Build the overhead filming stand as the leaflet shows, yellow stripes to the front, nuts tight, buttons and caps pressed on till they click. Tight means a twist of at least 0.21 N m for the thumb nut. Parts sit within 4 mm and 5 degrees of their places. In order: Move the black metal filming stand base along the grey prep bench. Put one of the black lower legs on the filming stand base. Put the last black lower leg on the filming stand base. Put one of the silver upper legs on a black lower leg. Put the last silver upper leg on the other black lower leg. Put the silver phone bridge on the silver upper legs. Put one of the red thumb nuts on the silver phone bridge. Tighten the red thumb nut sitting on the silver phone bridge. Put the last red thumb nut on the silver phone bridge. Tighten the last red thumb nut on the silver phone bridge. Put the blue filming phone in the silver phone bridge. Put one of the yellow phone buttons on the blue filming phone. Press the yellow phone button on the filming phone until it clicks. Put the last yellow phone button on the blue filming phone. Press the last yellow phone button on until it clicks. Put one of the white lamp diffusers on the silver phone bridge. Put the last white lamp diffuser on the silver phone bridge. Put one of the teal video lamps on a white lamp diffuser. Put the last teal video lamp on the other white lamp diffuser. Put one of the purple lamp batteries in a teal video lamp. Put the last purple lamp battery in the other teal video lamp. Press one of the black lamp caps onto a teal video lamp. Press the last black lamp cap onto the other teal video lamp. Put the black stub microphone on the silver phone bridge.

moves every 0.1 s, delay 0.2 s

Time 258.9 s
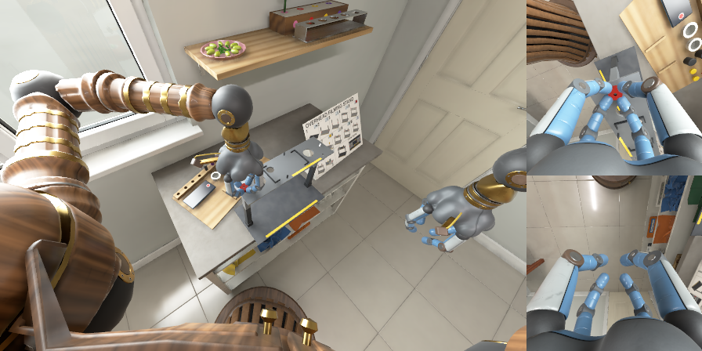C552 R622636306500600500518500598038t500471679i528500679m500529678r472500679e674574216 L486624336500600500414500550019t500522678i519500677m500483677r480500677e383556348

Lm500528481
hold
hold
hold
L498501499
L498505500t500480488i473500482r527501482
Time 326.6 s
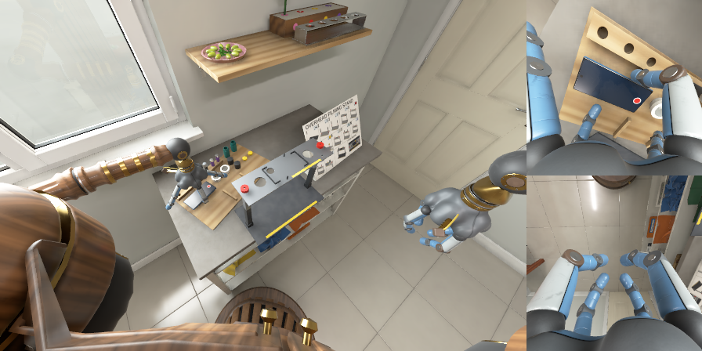C552 R622638306500600500518500598038t500471679i528500679m500529678r472500679e674575216 L426690373500600500439500579086t500553679i644500660m500447679r356500659e351601303

hold
hold
Lt500498500i502500498m500502500r498500498
Lt500492500m500508500
Lt500498499m500504499
Lt500488497i500500499m500518495r501500500
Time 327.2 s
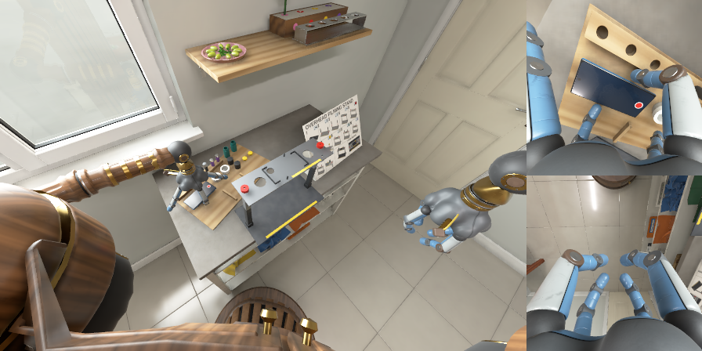C552 R622638306500600500518500598038t500471679i528500679m500529678r472500679e674575216 L426693373500600500438500579084t500552679i643500660m500448679r356500660e351602302

L500500499t500497500i503500497m500502500r497500497
Lt500500501
Lt500489496i503500497m500516495r497500497
Lt500478490i499500501m500532485r502500501
L500499499t500473487i495500504m500539480r506500505
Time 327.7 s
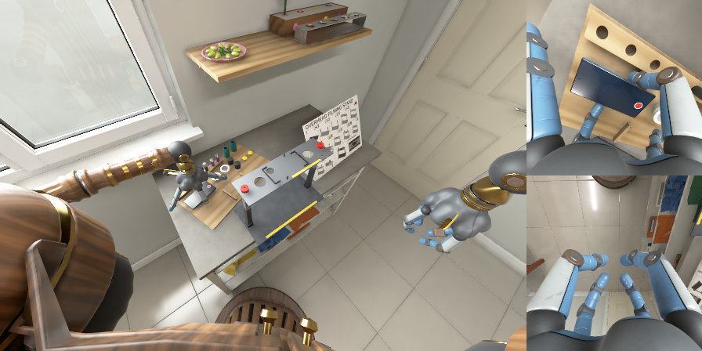C552 R622638306500600500518500598038t500471679i528500679m500529678r472500679e674575216 L426693373500600500438500579073t500547679i641500662m500454678r358500661e351603302

L499496499t500475489i494500505m500536482r506500505
L499492499t500474489i493500505m499538482r505500503
L500487499t500474489i494500504r504500503
L500485499r504500502
L500484499r505500503
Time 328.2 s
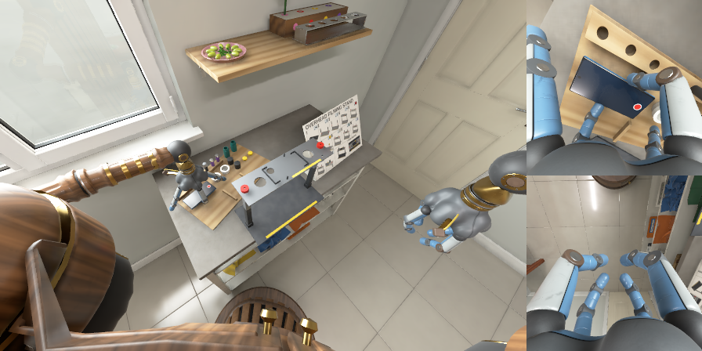C552 R622638306500600500518500598038t500471679i528500679m500529678r472500679e674575216 L426691373500600500438500579068t500544677i632500669m501457677r369500669e351601302

L500486499t500475489i502500498m499537482r504500502
L500491499t500475490m498536483r506500503
hold
Lt500476490i505500497m498535483r506500503
Lm499535484r506500503
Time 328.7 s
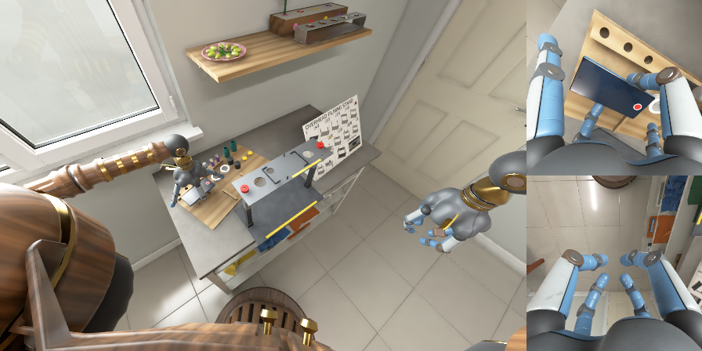C552 R622638306500600500518500598038t500471679i528500679m500529678r472500679e674575216 L426685373500600500438500579068t500544677i624500674m500457677r375500673e350599303

L501498500t500477490m500534484
L505492500m500533485r504500502
L511485500
L519477500
L526470501500501500500
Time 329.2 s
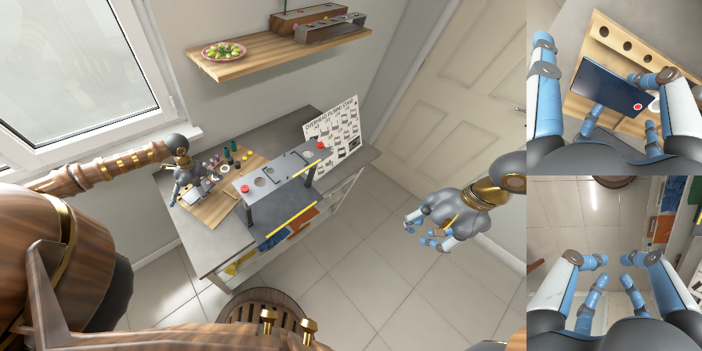C552 R622638306500600500518500598038t500471679i528500679m500529678r472500679e674575216 L427684373500600500438500579068t500544677i628500671m500457677r382500676e350598303

L531463501500503500500e512483529
L535459501500504500500
L536458501500504500500
L536459501500504500500
L536458501499504500500
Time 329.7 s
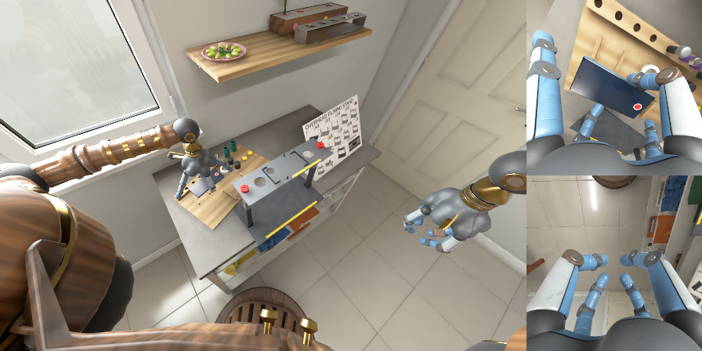C552 R622638306500600500518500598038t500471679i528500679m500529678r472500679e674575216 L441667374500600501441500581068t500544677i629500671m501457677r383500677e355591315

L536458501499505500500
L536459501500505500500e524478532
L536460500500505499500e525476530
L536461499500505499500
L537463498500505500500
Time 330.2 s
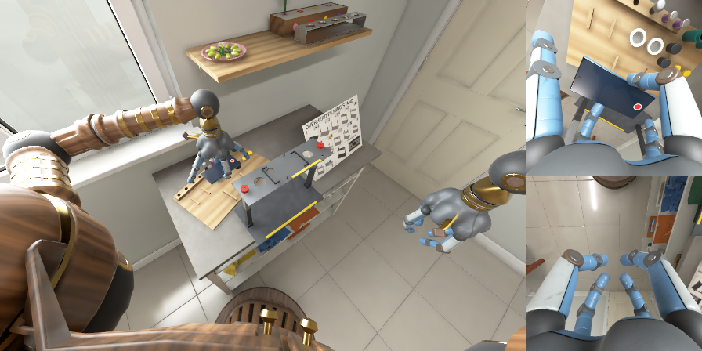C552 R622638306500600500518500598038t500471679i528500679m500529678r472500679e674575216 L463642375499600501449499586068t500544677i629500671m501457677r383500677e369578336

L537465497499504500500t500478491m498533485r502500500
L538468496499504499500
L539474493500504499500e533483523
L541478489500504500500e537483523
Re500499503 L543483487500503500500e540488522
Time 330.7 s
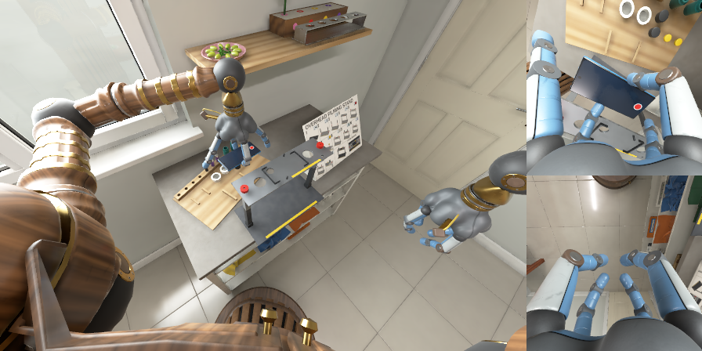C552 R622638306500600500518500598038t500471679i528500679m500529678r472500679e673575216 L482625374500600500455500590068t500544678i629500671m500457677r385500677e382570347

L546488486500503499500e543491521
L547492484e544495519
L546494484500501499500e545497517
L539499485e540500513
L530504488e531502509
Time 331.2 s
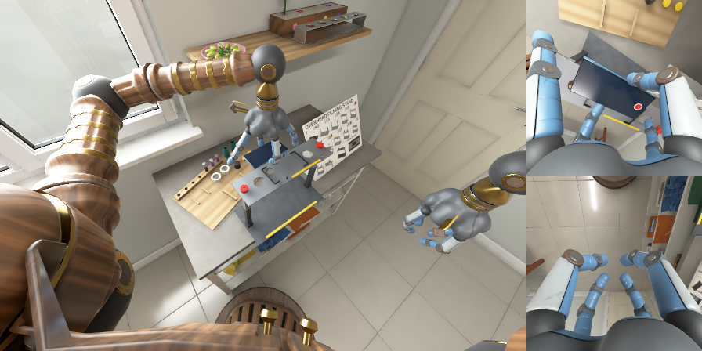C552 R622639306500600500518500598038t500471679i528500679m500529678r472500679e673575215 L506617368499600500461500592068t500544678i629500671m499457677r385500677e404563359

L517509493e518504505
L507513496
L500512498
L499508499
hold
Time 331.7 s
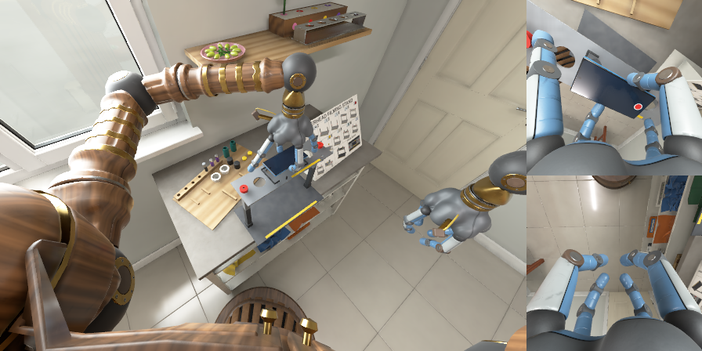C552 R621638306500600500518500598038t500471679i528500679m500529678r472500679e673575216 L521621363500600500461500592068t500544678i629500671m499457677r385500677e418565364

L499500498
hold
hold
hold
hold
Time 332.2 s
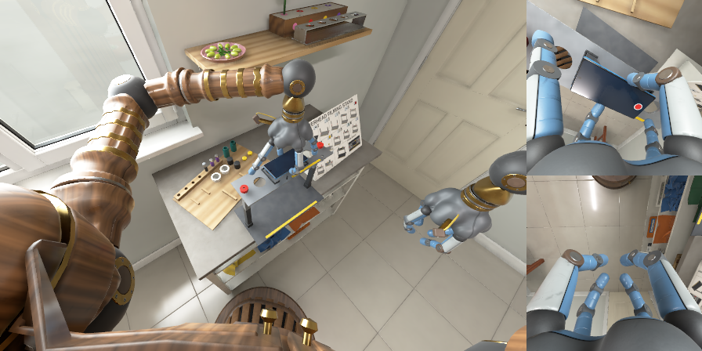C552 R621638306500600500518500598038t500471679i528500679m500529678r472500679e673575215 L521623363500600500461500592068t500544678i629500671m499457677r385500677e417566363

L498499499
L497499499
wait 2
L499499499
Lm500532485
L499500499
L499502499500501501500
L499503499
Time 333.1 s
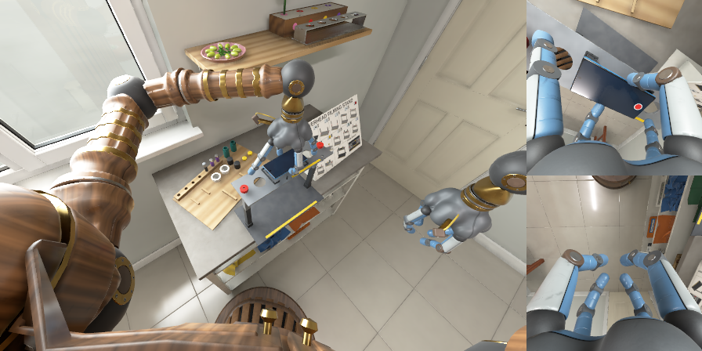C552 R621638306500600500518500598038t500471679i528500679m500529678r472500679e673575215 L521623363500600500461500592068t500544678i629500671m500457677r385500677e417566363

L500503499499501501500
L500503499
L499503499500500501500
L498503499
L498503499
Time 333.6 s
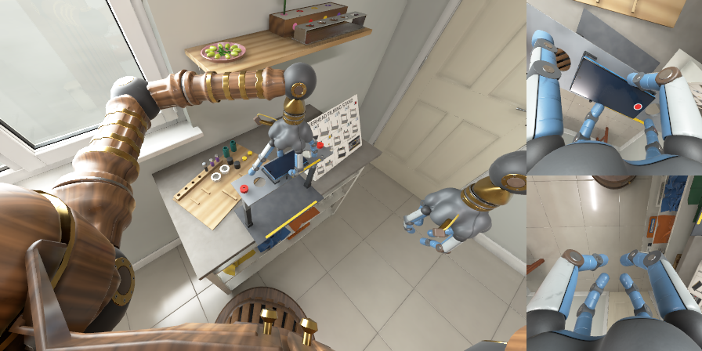C552 R621638306500600500518500598038t500471679i528500679m500529678r472500679e673575215 L521625363498600499462501593068t500544678i629500671m500457677r385500677e419567364

L498503499
L499503499
L499499499
hold
hold
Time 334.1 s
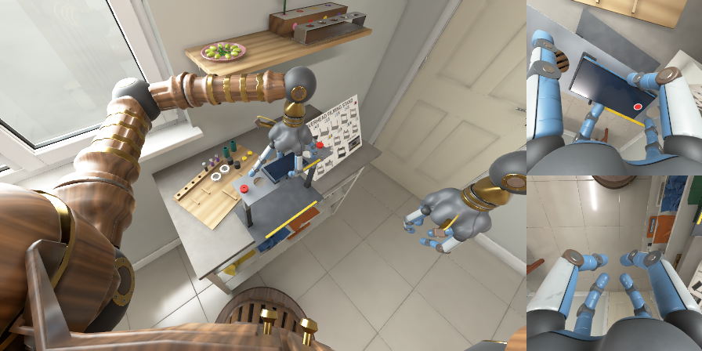C552 R621638306500600500518500598038t500471679i528500679m500529678r472500679e673575216 L521627363498600499462500593068t500544677i629500671m500457677r385500677e419568364

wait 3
Lt500484494m499524491
L498498499t500495499m500507498
Lt500501500m500499500
L499498499t500501500m500499500
L499497499t500501499m500499499
L499496499t500502500m500498500
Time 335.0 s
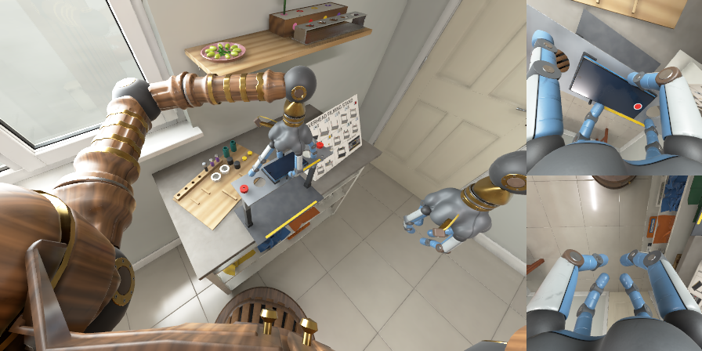C552 R621638306500600500518500598038t500471679i528500679m500529678r472500679e673575215 L521627363498600499462500593072t500546678i629500671m500455678r385500677e419567364

L498494499t500504500i501500499m500496500r498500499
L498491499i502500499m500495500r496500498
L499488500i507500495m500495501r483500491
L499486499t500502501i510500493r480500489
L499491499t500502501m500497501r483500490
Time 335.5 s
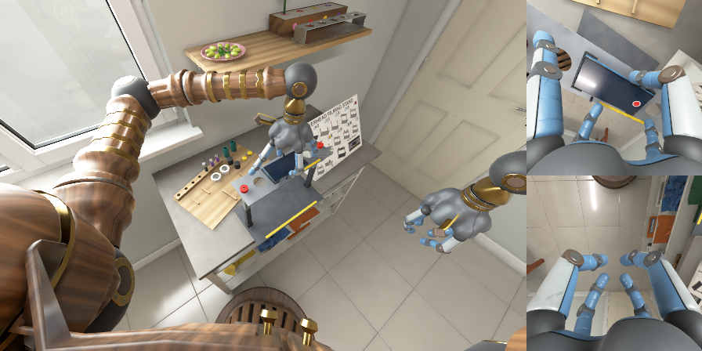C552 R621638306500600500518500598038t500471679i528500679m500529678r472500679e673575215 L521624363498600499462500593079t500550678i628500672m500452678r384500676e419566364

L499496499i507500494r485500489
Li506500495r489500492
Lr492500494
Li506500495
L500500503r499500499
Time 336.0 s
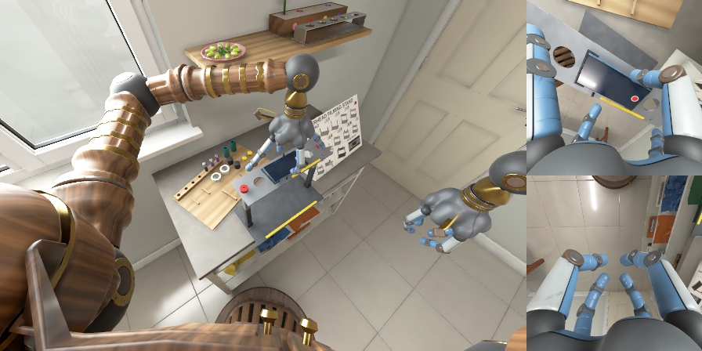C552 R621638306500600500518500598038t500471679i528500679m500529678r472500679e673575215 L521620363498600499462500593085t500552679i637500665m500448679r358500661e419564364

L502500507i505500496
L504500511i505500496
L506499513500500499500i504500496r498500498
L506499514e507497502
L506500515i503500497
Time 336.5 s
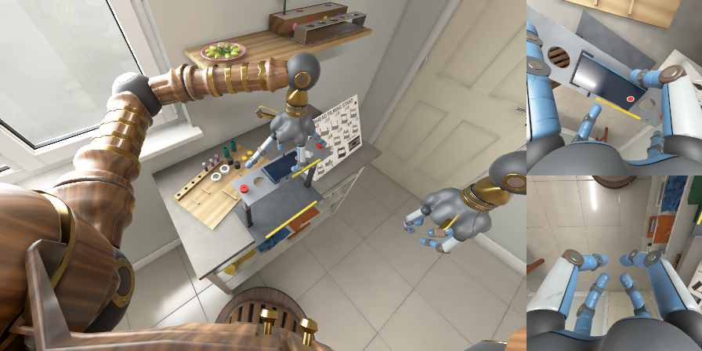C552 R621638306500600500518500598038t500471679i528500679m500529678r472500679e673575216 L523620366498600499462500592085t500552679i644500660m500448679r356500660e421564364

L506499516501500499500i503500497
L506499516
L507499515
L507500515i503500497
L506500516
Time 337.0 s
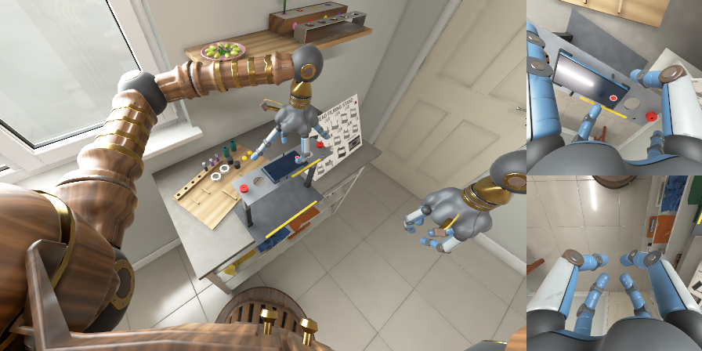C552 R621638306500600500518500598038t500471679i528500679m500529678r472500679e673575215 L527620376499600499462501593085t500552679i642500661m500448679r356500660e426564365

L506499516501500499500i503500497
L507499515e510497502
L506500515i503500497
L504505511i503500497
L502510506501500499500i503500497
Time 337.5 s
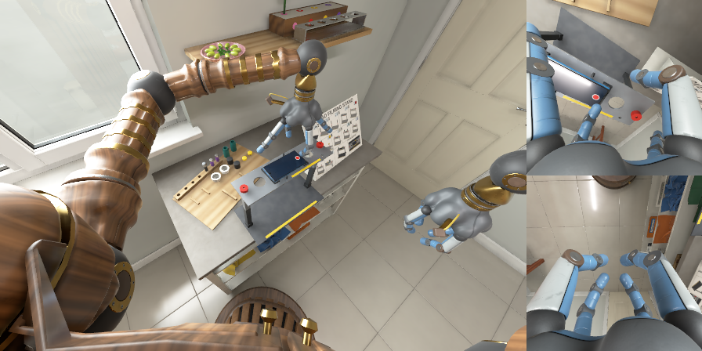C552 R621638306500600500518500598038t500471679i528500679m500529678r472500679e673575215 L531621384499600499462501593085t500552679i640500662m500448679r356500660e430563366

L500511502i503500497
L498509500i503500497
L498507499i504500496
L499504498
L499502498i506500495
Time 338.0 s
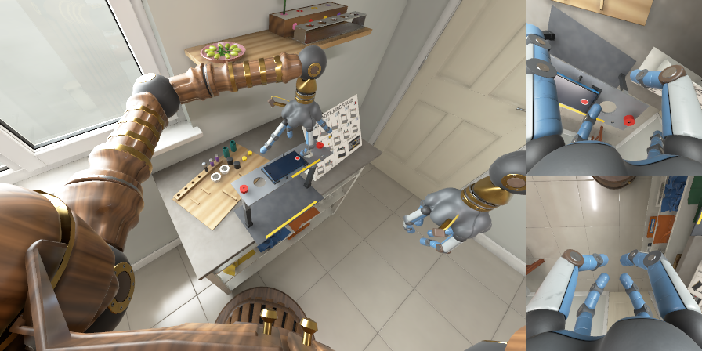C552 R621638306500600500518500598038t500471679i528500679m500529678r472500679e673575215 L533626388500600500462500593085t500552679i637500665m500448679r356500660e431567366

L499500499
hold
Li505500496
Li505500496m500499501
L497500498i505500496
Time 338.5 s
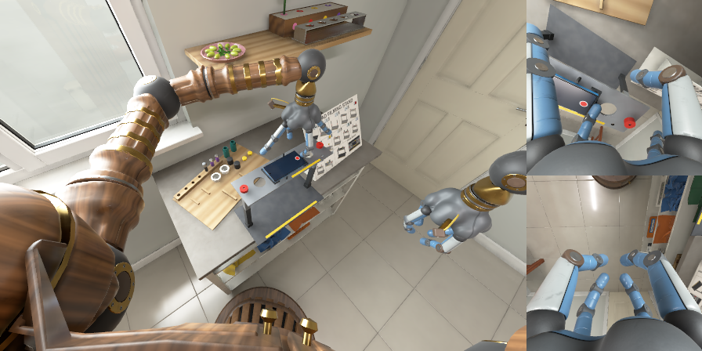C552 R621638306500600500518500598038t500471679i528500679m500529678r472500679e673575215 L533627388500600500462500593085t500552679i639500664m500448678r356500660e431567366

L495500497i504500496m500498501
L494500496i503500497
L494500496
L494500496
L494500496m504497501
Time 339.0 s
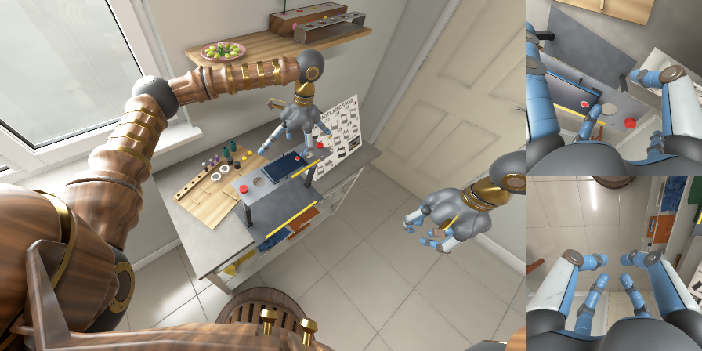C552 R621638306500600500518500598038t500471679i528500679m500529678r472500679e673575215 L532626387500600500462501593084t500552679i644500659m498448679r356500660e430567366

L494500496
L498499499500500500500m506497501
hold
Lm508498500
hold
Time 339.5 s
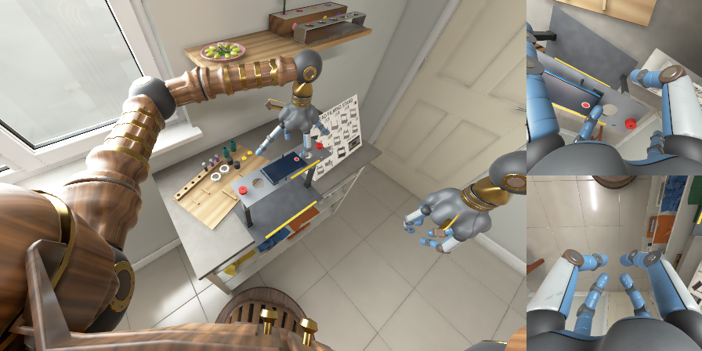C552 R621638306500600500518500598038t500471679i528500679m500529678r472500679e673575215 L531626386501600499461501592085t500552679i646500658m496447679r356500660e428567365

Lm507498500
Lm507498500
Lm508499500
L497494498
L497485498m508499500
L498484498
L498491499m501500500
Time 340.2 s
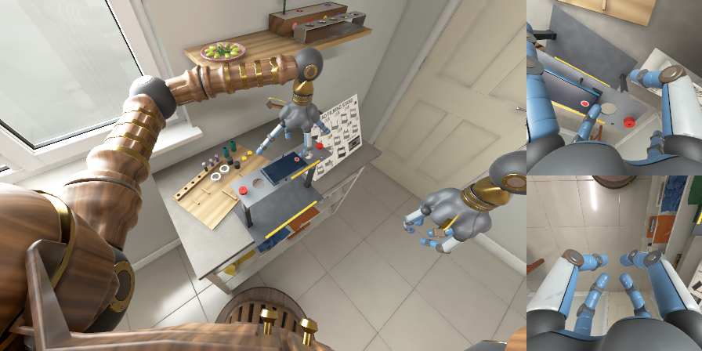C552 R621638306500600500518500598038t500471679i528500679m500529678r472500679e673575215 L531623386501600499461501592086t500552679i646500658m503447679r356500660e429566365

Lm495501500
hold
Lm496501500
hold
hold
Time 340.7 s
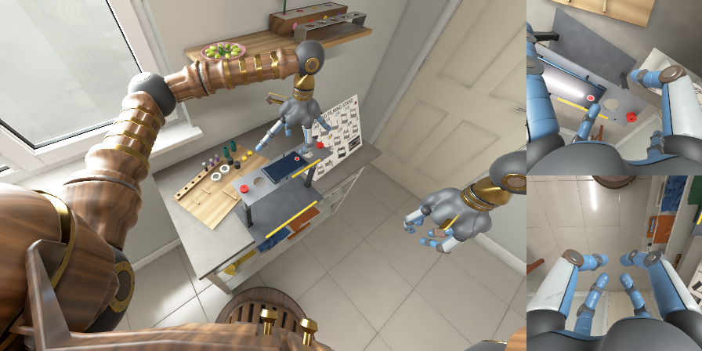C552 R621638306500600500518500598038t500471679i528500679m500529678r472500679e673575215 L531621386500600499462501592086t500552679i646500658m501447679r356500660e429565366

hold
hold
L496499493
L494499487
L490498480e492498499
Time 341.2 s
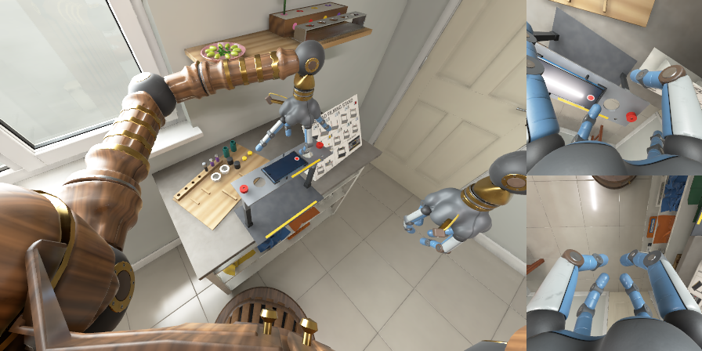C552 R621638306500600500518500598038t500471679i528500679m500529678r472500679e673575215 L530621385500600499462501592086t500552679i646500658m500447679r356500660e428565365

L487497473
L484497467500500500500
L484497465
L485498469
L488499476e491499498
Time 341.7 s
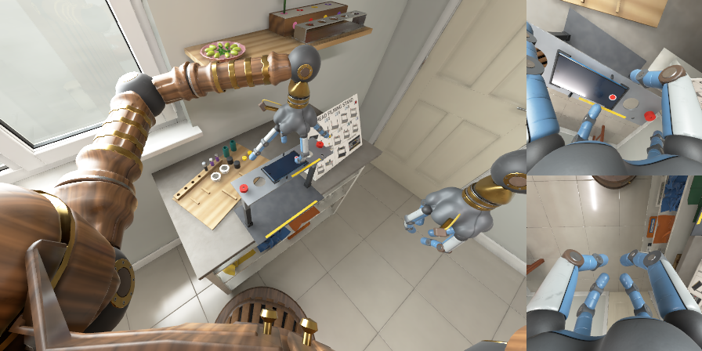C552 R621637306500600500518500598038t500471679i528500679m500529678r472500679e673575215 L525620372501600501462500592086t500552679i646500658m500447679r356500660e422564365

L492499484e497498499
L495499490
L497500494
hold
hold
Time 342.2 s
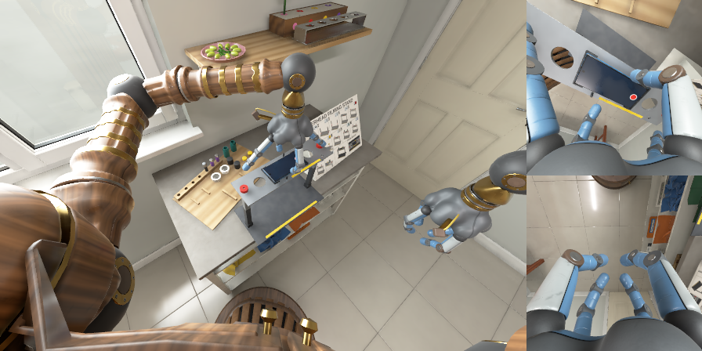C552 R621638306500600500518500598038t500471679i528500679m500529678r472500679e673575215 L521620363500600500462500592086t500552679i646500658m500447679r356500660e417565363

hold
L499497499
L499494499
L499492499
L499492499
hold
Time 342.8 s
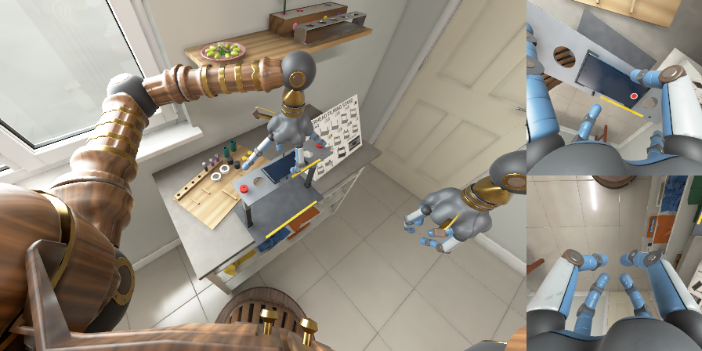C552 R621638306500600500518500598038t500471679i528500679m500529678r472500679e673575215 L521618363500600500462500592086t500552679i646500658m500447679r356500660e418565363

L498498499
L498499499
hold
Lt500501500
Lt500509502i495500504m500492502r502500501
Lt500527505i484500512m500474505r514500510
Lt500544503i472500518m500458503r526500516
Lt500544498i470500516m500456498r523500512
